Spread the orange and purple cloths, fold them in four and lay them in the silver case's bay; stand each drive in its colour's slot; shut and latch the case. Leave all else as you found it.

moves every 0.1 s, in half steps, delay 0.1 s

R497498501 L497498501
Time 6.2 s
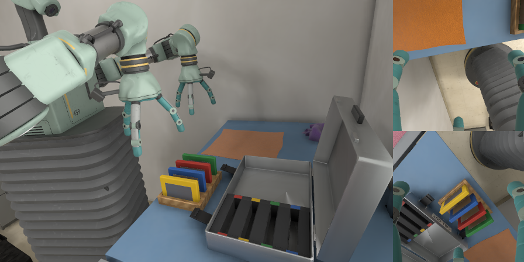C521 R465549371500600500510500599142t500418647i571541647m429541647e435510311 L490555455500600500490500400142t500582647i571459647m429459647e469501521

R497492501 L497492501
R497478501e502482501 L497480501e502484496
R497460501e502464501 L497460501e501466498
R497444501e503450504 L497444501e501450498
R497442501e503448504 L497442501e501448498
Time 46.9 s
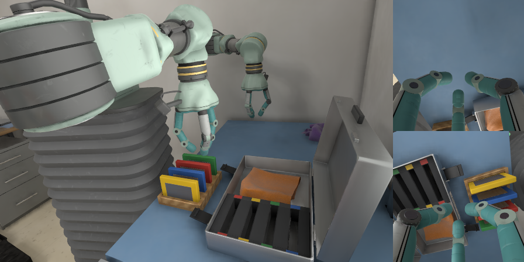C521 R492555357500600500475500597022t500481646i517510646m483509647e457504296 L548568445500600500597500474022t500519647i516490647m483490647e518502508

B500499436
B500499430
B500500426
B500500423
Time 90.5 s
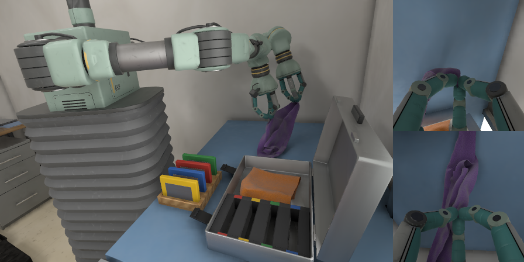C521 R559565439521598501455509589000t500491643i507504643m494504643e505502381 L591558463525595479595480525000t500507646i509496647m494498647e514512508

R528426465497480483500 L507438508484434506500
R527426466495480482500 L507436508482434505500
R527426466493480481500 L509438509481434507500
R527426466493480481500 L509438509480434506500
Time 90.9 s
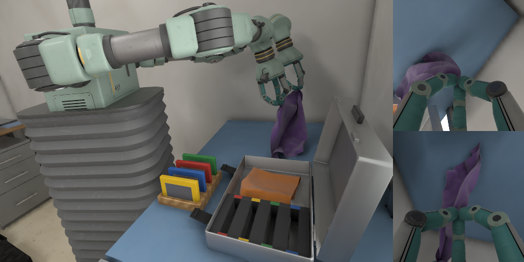C521 R565551433532595502445517582000t500491643i507504643m494504643e505494374 L593547465530593480576489565000t500507646i509496647m494498647e515508508

R527426466493480481500 L510438507480434506500
R528426465493480483500 L508438506480434506500
R528426465493480483500 L508438506479436508500
R527428466493482483500 L508440506478438505500
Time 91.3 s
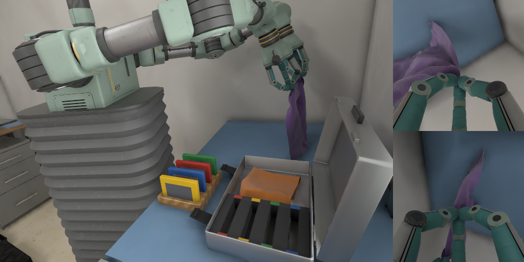C521 R571537426543590502437528573000t500491643i507504643m494504643e503486368 L596535466534592481541503591000t500507646i509496647m494498647e515502507

R524434469494484484500 L508444506479442503500e505466485
R518448476495488487500 L504456506483454503500e503466490
R511464481495490491500 L502468505488470503500
R504478491 L499482502495484502500
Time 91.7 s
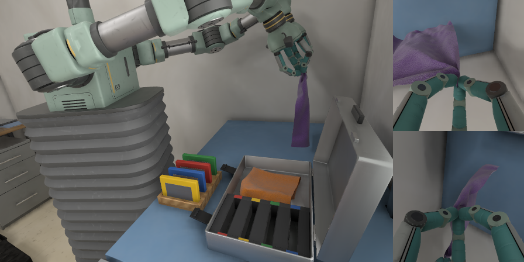C521 R576527422550587503434536566000t500491643i507504643m494504643e502481365 L598527468537591482511515598000t500507646i509495647m494498647e515497507

hold
hold
hold
hold
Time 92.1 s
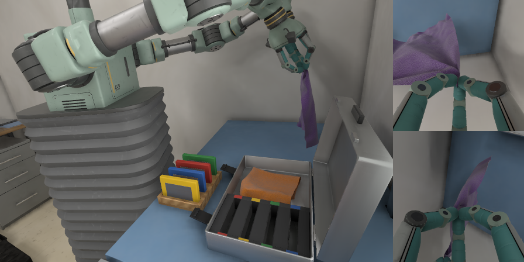C521 R576526421550586503433537565000t500491643i507504643m494504643e502480365 L598526468538591482508516598000t500507646i509495647m494498647e515496506

hold
hold
R495500496 L495500497
R491510491501500503500 L493508497501500503500
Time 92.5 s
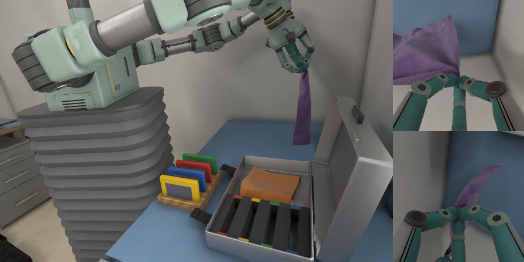C521 R576526421550586503433537565000t500491643i507504643m494504643e502480365 L598526468538591482508516598000t500507646i509495647m494498647e515496506

R484522488502500505500 L487520498504500506500
R465536490503500512500 L471536506506500514500
R443544499502498519500 L448546515509500522500
R421546517499500524500 L426546529513500528500
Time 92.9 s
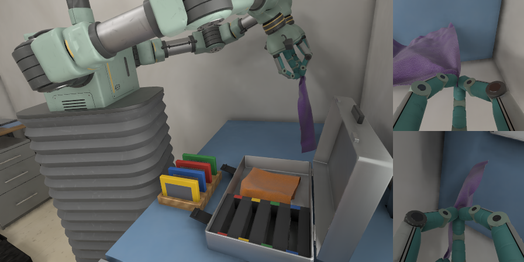C521 R571533420544590505431531565000t500491643i507504643m494504643e502483361 L593533469530594486507513599000t500507646i509495647m494498647e515498508

R407546533498500528500 L410546539516500532500
R403554540497500525500 L406552544514500531500
R407562537496500522500 L409560543513500528500
R413572534498500519500 L416570537512500526500
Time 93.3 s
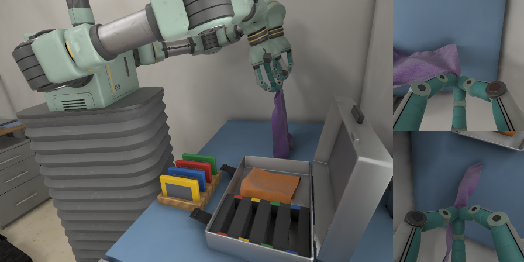C521 R553543428530595503426521565000t500491643i507504643m494504643e503486363 L577543477511599494506505600000t500507645i509494647m494498647e512501517

R418576532498500517500 L421576535513500524500
R421580531499500515500 L422580533511500523500
R420580533498500514500 L422580533511500523500
R420580533498500514500 L422580533511500523500
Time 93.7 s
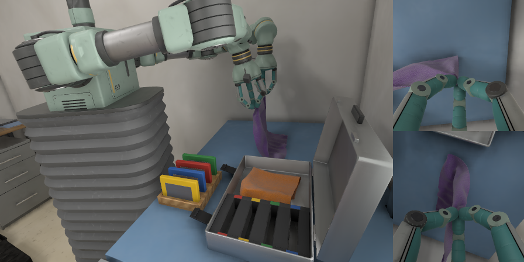C521 R539559434520598502425514564000t500491643i507504643m494504643e504494366 L562559484496600502505498600000t500507645i509494647m494498647e508508525

R419580534498500514500 L422580533511500523500
R422580533499500515500 L422580533511500523500
R422580533499500515500 L422580533510500525500
R423580532499500515500 L422580533509500522500
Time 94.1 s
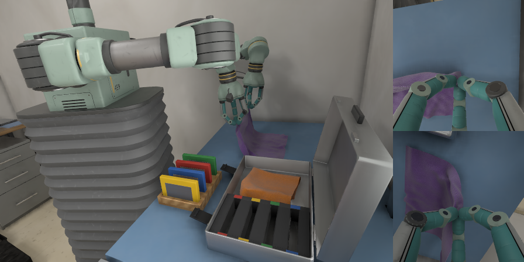C521 R524574441510599501424507564000t500491643i507504643m494504643e505505372 L547574491481598509506492600000t500507645i509493647m494498647e504515531

R423578532498500514500 L423580532509500522500
R424574530498500513500e492572536 L425574531510500520500
R426568529499500511500 L431568529509500522500
R434556526 L436556527508500520500
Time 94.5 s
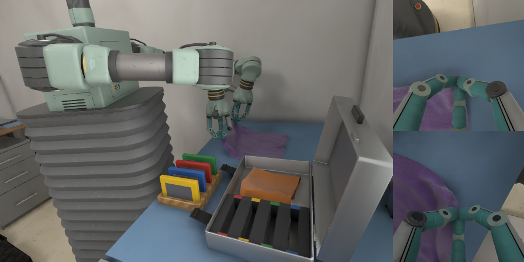C521 R510589448502600500423501564000t500491643i507504643m494504643e504518378 L533589497468593515507487599000t500507645i508493647m494498647e500522534

R445544522500500504500 L444546524507500517500
R456530517 L458530518507500512500
R469520509 L471518510505500509500
R483508503 L485508504
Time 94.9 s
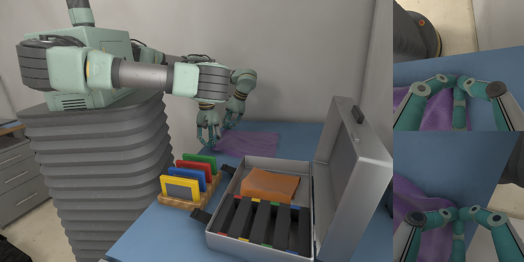C521 R501597452500600500424500564000t500491643i507504643m494504643e502524382 L524597501459589519509483598000t500507645i508493647m494498647e498526536

Le499510497
hold
L498496499
hold
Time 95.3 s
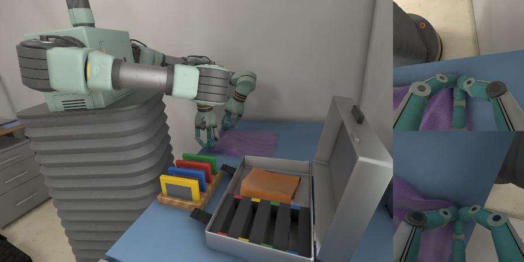C521 R501597452500600500423499564000t500491643i507504643m494504643e502525383 L524597501458589519509483598000t500507645i508493647m494498647e497527536

Rt500516490i479488484m519489485 Lt500493496i488509492m513506492
Rt500504497i492495494m507496495 Lt500501499i496504496m504500496
Rt500491502i507504502m492504502 Lt500510501i505499499m493494499
Rt500486503i513507503m487508504 Lt500513501i509497500m489491500
Rt500485504i515509504m485509505 Lt500512502i510496501m488491501
Rt500492502i510506503m490506503 Lt500506501i507497501m493495501
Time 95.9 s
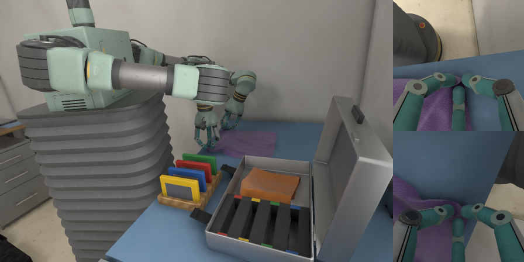C521 R500597452500600500424500564028t500477647i519511646m481511647e502525383 L524597502458589519509483598022t500520647i516491647m484491646e497527536

Ri504502501m496502501 Li503498500
Rt500501500
Ri499500500m501500500
hold
Li499500500
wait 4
R498498499 L499498497
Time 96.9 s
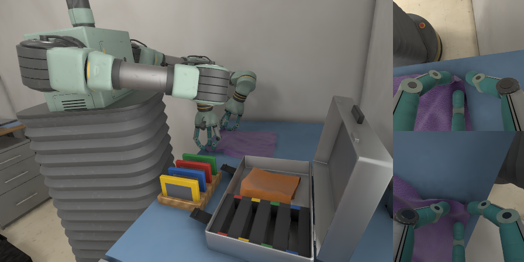C521 R501597452500600500423500564030t500477647i520512647m480512647e502525383 L524597501458589519509483598025t500521647i517490646m482490646e497527536

hold
hold
R499498497
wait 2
R496490498t500497500i503501500m497501500 L496490500t500505499i505497500m495497500
R496482500 L496482500
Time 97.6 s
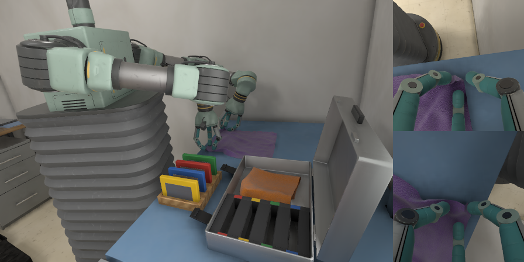C521 R501597452500600500423500564030t500477647i520512647m480512647e502525382 L524597501458589519509483598025t500521647i517490646m482490646e497527536

R498470499 L498470499498504499500t500505500
R503466495500504500500 L504462495496508498500
R522468482500510500500 L524464487489518495500
R546476469500516500500 L544474477483530494500i501500500
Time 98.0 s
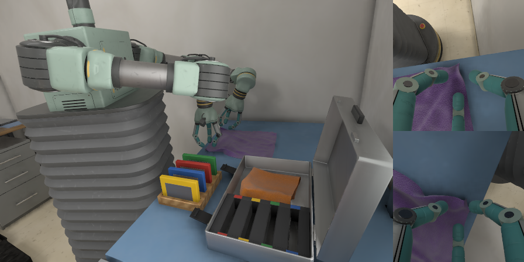C521 R501592451500600500424500565036t500474647i523513647m477513647e503521381 L525592501460590519512485598036t500526647i522487646m478487646e498523537

R567484457500520500500 L566484465476542491500
R580490450500524500500 L579490460474550490500
R586494446500524500500 L584492458473554487500
R585494448501526498500 L584492458476554486500
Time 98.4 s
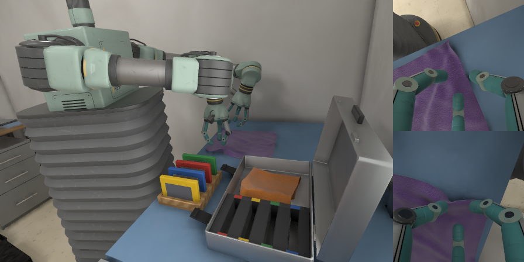C521 R516590442499600500436499577036t500474647i523513647m477513647e504519374 L540590494471595513543500590036t500526647i522487647m478487646e503521530

R583494447501526498500 L583492460477554482500
R583494447499526497500 L582492459479556483500
R585494448498524499500 L583494460480556482500
R585494448500524500500 L584494458483556481500
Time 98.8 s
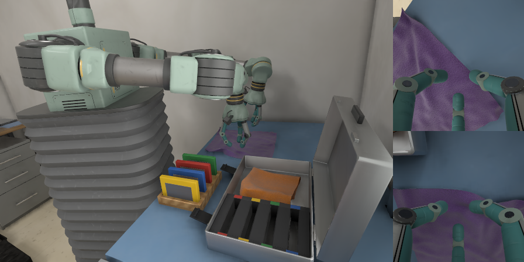C521 R533589432500600500449500586036t500474647i523513647m477513647e504518369 L557589486484599507573506569036t500526647i523487647m478487646e508520521

R582494449500524500500 L582494459485554480500
R574494451501522498500 L574494462487552481500
R558494463501518498500 L557494470492540485500
R539496474501512498500 L538494481494528488500
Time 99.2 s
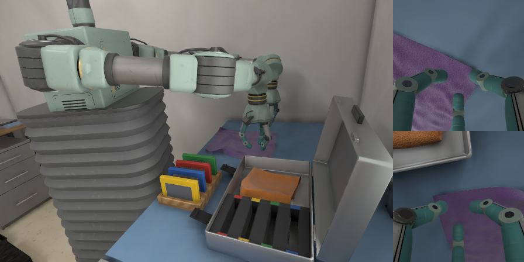C521 R546588424500600500461499592036t500474647i523513647m477513647e504517368 L571589479496600502590503543036t500526647i523487647m478487646e512520512

R517496488498506499500 L519494489
hold
hold
hold
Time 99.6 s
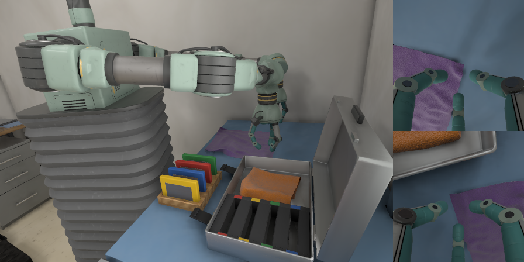C521 R550588422500600500465500594036t500474647i523513647m477513647e504517369 L575588477500600500594500535036t500526647i523487647m478487646e512519510

R497498496
hold
R497498496
hold
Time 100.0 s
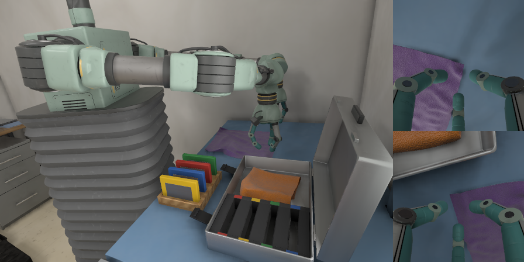C521 R550588421500600500465500594036t500474647i523513647m477513647e504517369 L575588477500600500594500535036t500526647i523487647m478487646e512520510

hold
R496508498 L494508499
R496520498 L492520498
R496536498 L487534498
R496544498 L487542498
